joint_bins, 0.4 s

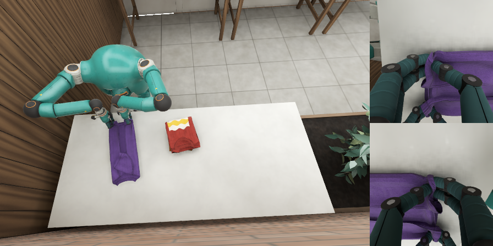R joints 127 54 -91 136 89 -74 -82, 346 -61 817, 7 2 -100, -98 -18 -7, 0, tips 0 -7 143, 12 8 145, -12 9 145. L joints 127 53 -90 138 90 -74 -57, 324 60 818, 6 -1 -100, 98 18 5, 0, tips 0 8 143, 12 -9 145, -12 -8 145. Torso joints 355. Base. Camera 915 465 1963, -43 -2 -90, 4 100 -4

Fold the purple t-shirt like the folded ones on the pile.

132 131 132 127 136 126 124 0 128 128 128 128 128 128 128 127 128 132 131 132 127 136 126 124 0 128 128 128 128 128 128 128 128 128 128 128 128 128
